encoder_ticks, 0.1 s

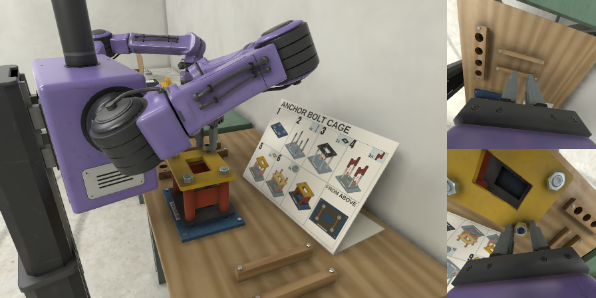R joints 114 16 74 115 83 86 -146, 348 26 170, 0 1 -100, -55 83 0, 34. L joints 127 67 58 112 -43 -106 -21, 460 306 212, 0 0 -100, 100 -9 0, 20. Torso joints 745. Base. Camera -34 -681 538, 48 77 -43, 84 -53 -1
3346,2230,2887,3353,2992,3026,388,34,3489,2814,2712,3325,1559,843,1809,20,745,0,0,2048

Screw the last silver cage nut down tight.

3341,2230,2891,3353,2986,3031,556,0,3489,2813,2712,3325,1559,843,1809,20,745,0,0,2048
